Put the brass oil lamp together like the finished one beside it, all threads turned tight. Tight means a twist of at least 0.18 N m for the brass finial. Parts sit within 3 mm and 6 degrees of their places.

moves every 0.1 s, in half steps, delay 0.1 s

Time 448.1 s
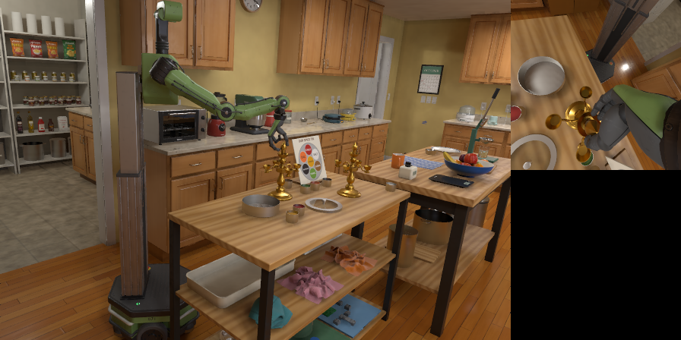C515 R539587716554583487419555519039t515520624i524573625m506574626r490540565e466546709

R499500498498498501500t500501500i500495500m500494499
R500500497500498503500
R502500499500498503500i500494500m500494500
R502500499i500494500m500495500
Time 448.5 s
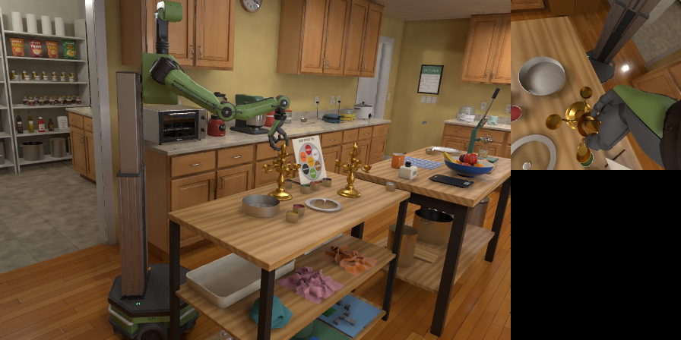C515 R539587715553584487418554518035t515520625i524570626m506569625r490540565e466545709

Ri500494500m500495500
Rt499500500i500494500m500495500
R501500502499516498500t500502500i499499500m500499500
R502500506498546497500t500507499i499498499m500498499
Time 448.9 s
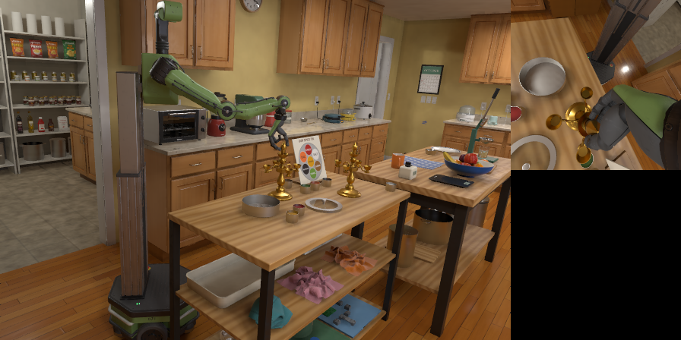C515 R539587715552584487417554517030t515519625i524564626m506565626r490540565e467545709

R504500509496570495500t501512498i499496498m500496498r500501498
R504500509496580495500t502513497i499494498m500494497r500500497
R506500508498580494500r500500497
R505500506498580494500t502511498r500500497
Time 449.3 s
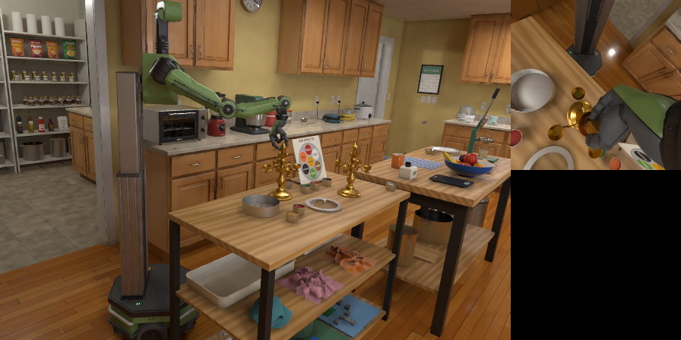C515 R539587716542582462437557553028t515522624i524564625m506565625r490540563e469541710

R506500505499580496500m500493498r500500497
R507500502501580494500r500500497
R506500501501580494500
R507498500501580494500r500501497
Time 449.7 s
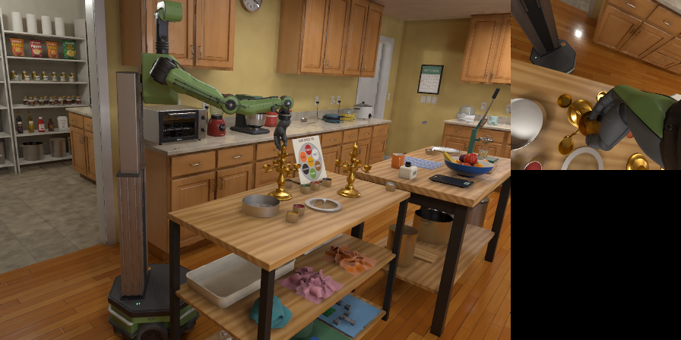C515 R540587716521581446471558576028t514522624i524563625m507565625r490540560e471536711

R506498498501582494500
R506498495504582495500
R505500494504580495500t503511498r500501499
R506500491503580498500
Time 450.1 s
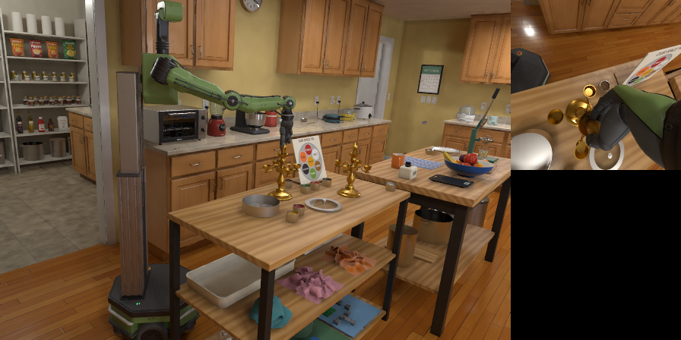C515 R540587717491582443519558579027t514522624i524563625m507566626r490541557e473531710

R506500491503580498500
R504500489503580498500t503510498r500501499
R502500489503580498500t503509498m499491496
R500500487504582499500
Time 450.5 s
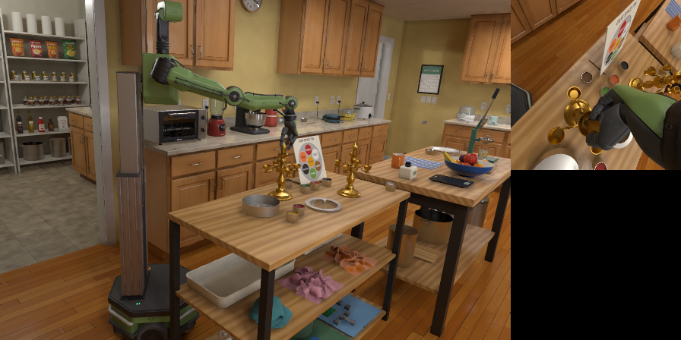C515 R541587717465583458560555558027t515523624i524564625m507567626r490542556e475526708

R498500487504582499500
R498500487504580499500
R495500486506580501500
R492500486504580502500
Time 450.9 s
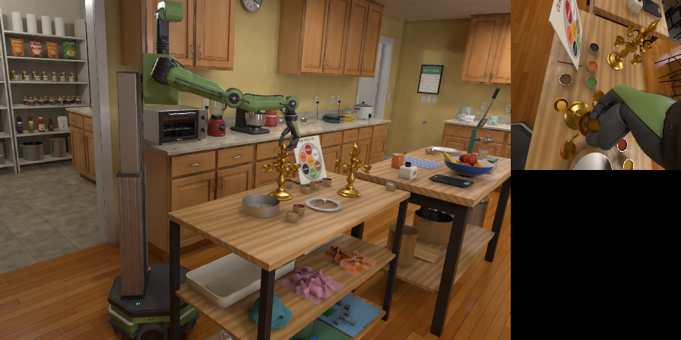C515 R542587716449585486583553518027t516524624i524564625m506567625r490543556e474529705

R492500486504580502500
R490502487504580502500
R486500488502580503500
R484500489504582505500t500507499i499493498m500490497
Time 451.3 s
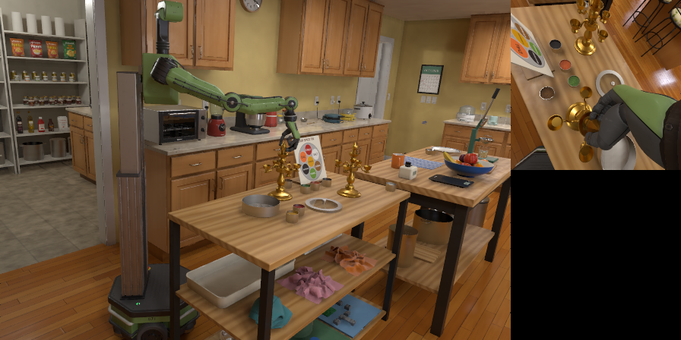C515 R542587715450585519580553473027t517524624i524565626m506567625r490543556e473534703

R486502491502582506500
R485502494502580506500
R484500495502580506500
R482500496501580504500
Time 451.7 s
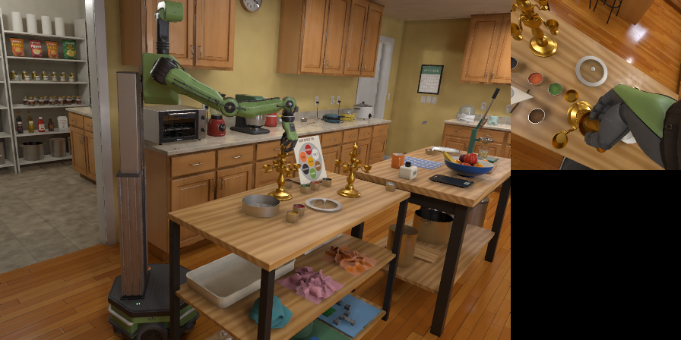C515 R542587714467583545551556435027t517524624i524564625m506567625r490543556e470540701

R482500499499580506500t498508498
R481500502500580507500
R482500503500578507500
R482500506499578506500
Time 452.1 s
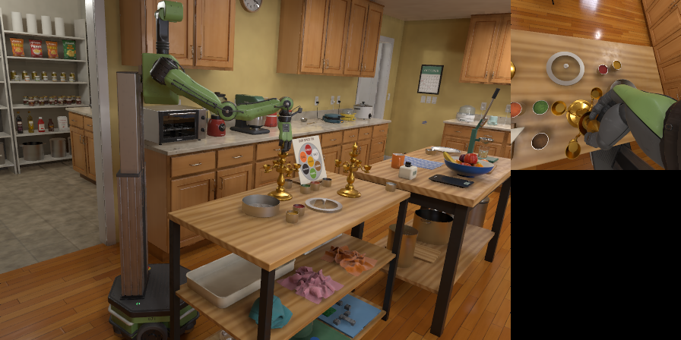C515 R541587714495582557507557418027t518523624i524564625m506566625r490543556e468544701

R483498508498580504500
R484498509498580504500t497509498m499492497
R486498511498580504500
R487498512498578504500
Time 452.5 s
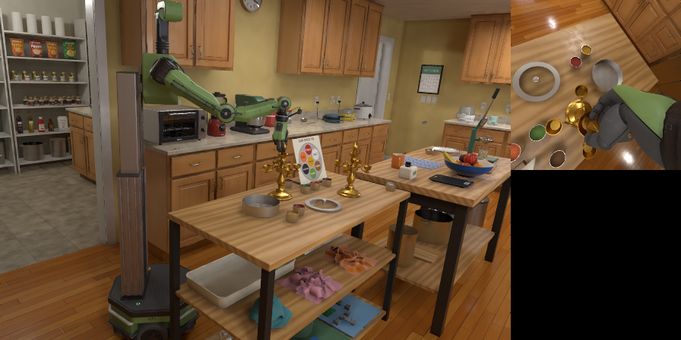C515 R541587713524583550460556427027t517523624i524564625m506566625r490543556e466547702

R488498511498562504500
R493498510500532503500
hold
R495498506500500500500
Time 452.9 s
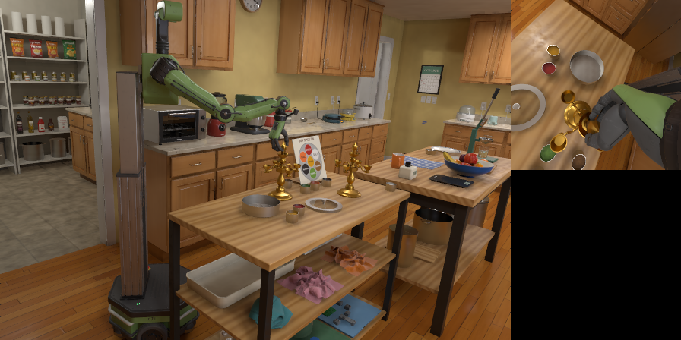C515 R540587714541584535433554450027t516522624i524563625m506566625r490543556e466547704

hold
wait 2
Rt499505500i500498500m500496499
R496498508t500501500i500499500m500499500
Rt500499500i500501500m500501500
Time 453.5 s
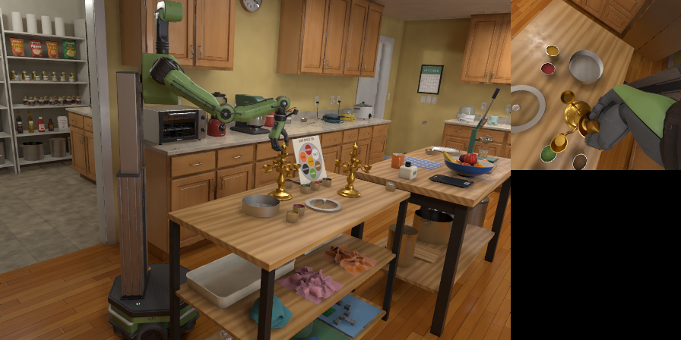C515 R540587714542584535432554450027t516522624i524563625m506566625r490543556e466547704

Rt500497500i500503500m500503500
Rt499496500i499503500m500504500
Ri499503500m500503500
Rt500500499i499501499
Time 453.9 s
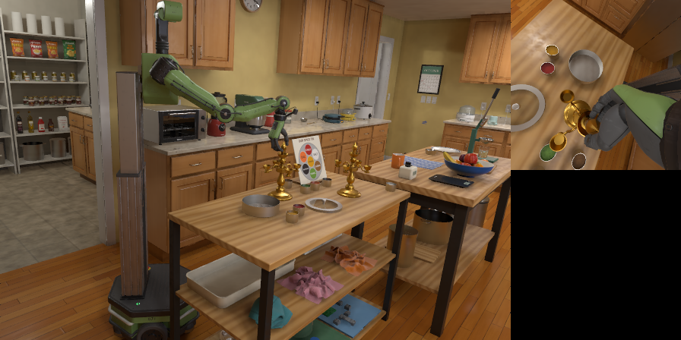C515 R540587714542584535433554450034t516519624i525567626m506569626r490543556e466547704

Rt500502500i500501499
hold
Rt500501500i501500500
R500500500500476500500i500504501m500503500r500498504
R503500498502432499500t499500500r500497506
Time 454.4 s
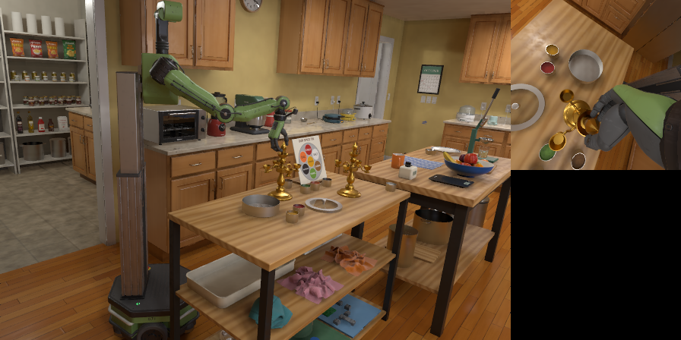C515 R540587715541584536433554449035t516520624i524569625m506571626r490543556e466547704

R505500494503400498500r500497507
R508500494505386496500r500499506
R512500496504382495500
R513500500501382494500r500501502
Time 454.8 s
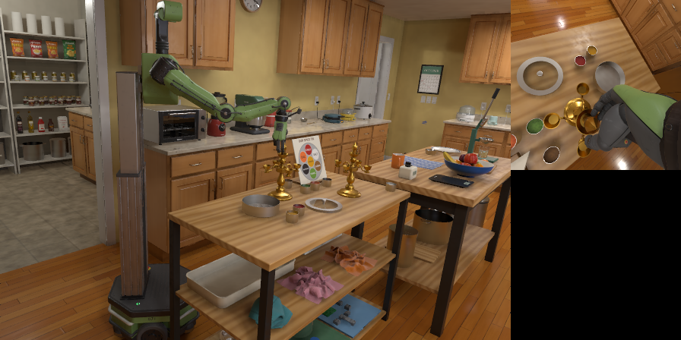C515 R540587714509582556482557420038t515520624i524573626m506573626r490539564e466547702

R511500504501384494500r500501501
R510500507499382496500
R509498508498382494500
R507498510498382494500
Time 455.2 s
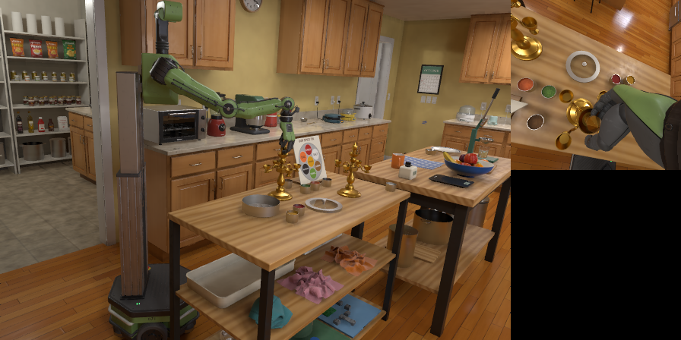C515 R540587715467582546549557434038t515520624i524573626m506573626r490540566e470541701

R506500511496382495500
R502500513495384496500
R500500513494384499500
R498498514494384499500
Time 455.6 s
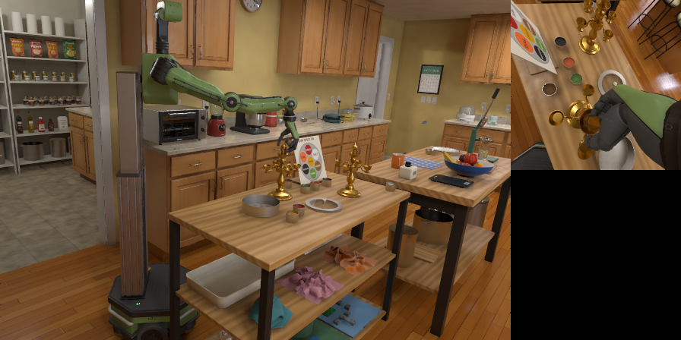C515 R540587715447584506584554491038t515520624i524573626m506573626r490541566e473533703

R497498512494382499500
R494500512493382500500
R492500509494382502500
R490500507494382502500
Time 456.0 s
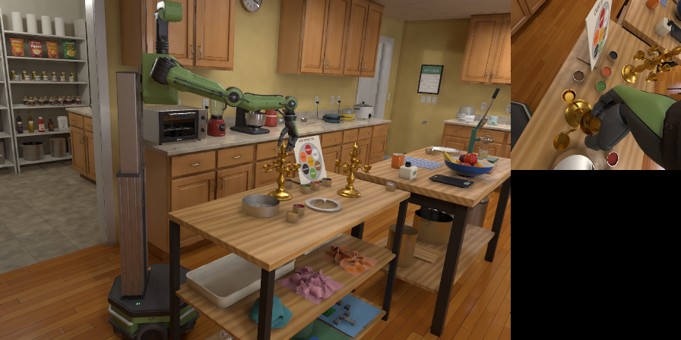C515 R540587716461583461564555554039t515520624i524573626m506574626r490541566e475528707

R488502507495384504500
R487502502495384506500
R487500500498382507500
R488498497498382507500
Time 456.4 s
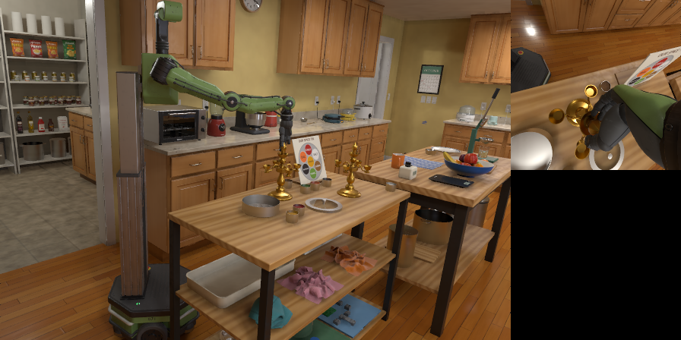C515 R540587716502581442503558581038t515520624i524573626m506574626r490541566e472533710

R489500496500382507500
R491500492500384507500
R494500489500384507500
R495500486502384506500
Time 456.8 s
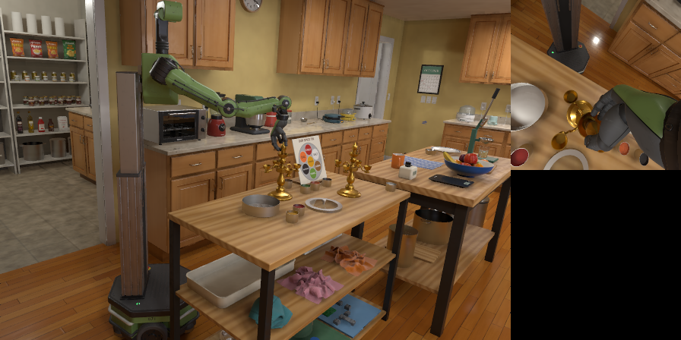C515 R539587716541582460440557556039t516519624i524573626m506574626r490541566e468541711

R497500490502406506500t499502500
R498500494502450503500
R502500499
hold
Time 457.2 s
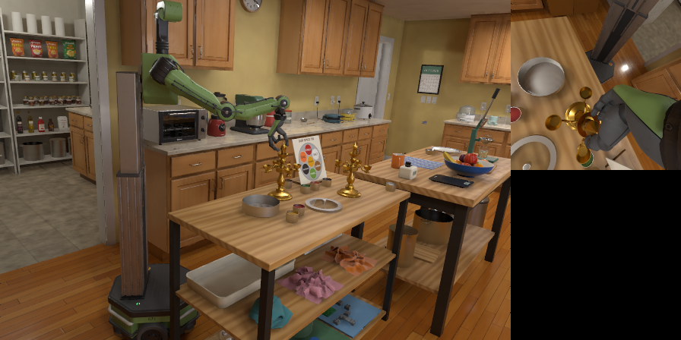C515 R539587715553584487418554518039t515519625i524573626m506574626r490541566e466545709

Rt499503500
R502500499500500500500t500501500i500493500m500494500
R502500499500498500500
R502500499i500493500m500494500
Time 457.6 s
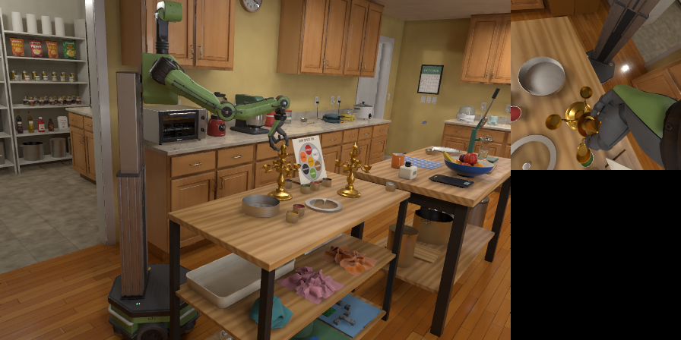C515 R539587715553584487418554518035t515520625i524569626m506570626r490541566e466545709

R502500499i500493500m500494500
Ri500493500m500494500
Ri500498499m500494499
R501498502500516500500t500505499i499496498m500498498
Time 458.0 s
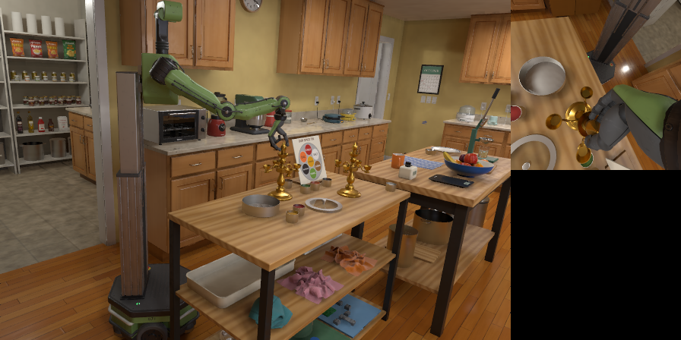C515 R539587715553584487418554517030t515519625i525564627m506565626r490541566e467545709

R504500505499546498500t501510498i499494498m500497498r500500498
R505500506498570497500t501512498m500496498r500500497
R504498509496580495500t502509499r500500497
R505500506498580494500t503509499i498493498m500494498r500500497
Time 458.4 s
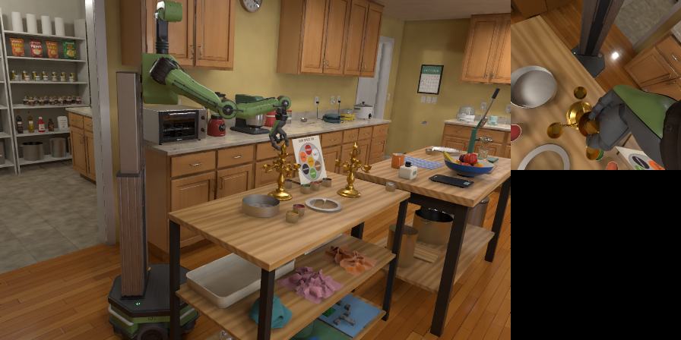C515 R539587716544583465433556548028t513522624i525563626m506565625r490541563e468542710

R506500505498580494500t504511498r500500497
R505500504498580494500t503509498
R507500502501582494500t504510498r500501497
R507500500501580494500t504512498i499492498m500493498
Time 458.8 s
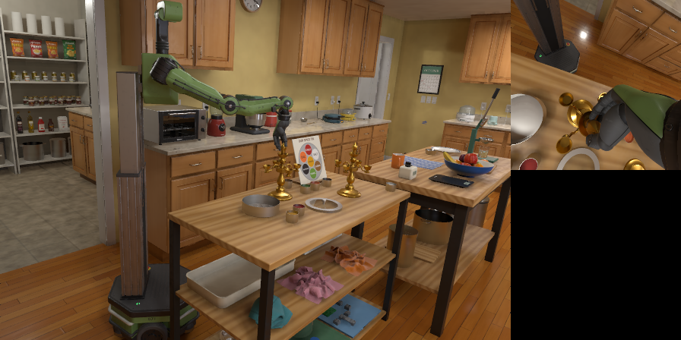C515 R540588716525581447465558573028t514521624i524563626m506565625r490541560e470538711

R506498498501580494500i499493498r500501497
R508498497501580494500
R506500495504580495500t503511498r500501498
R507500492504580495500
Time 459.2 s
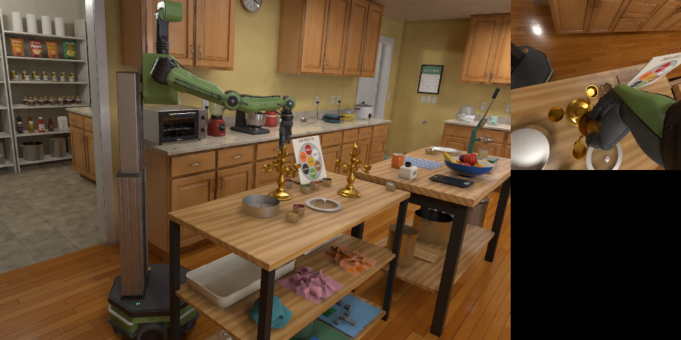C515 R540587717495581442512558580027t515522624i524563626m506566626r490542557e473532710

R506500491505582496500
R503498490503582498500
R502500489504580499500
R502500489504580499500
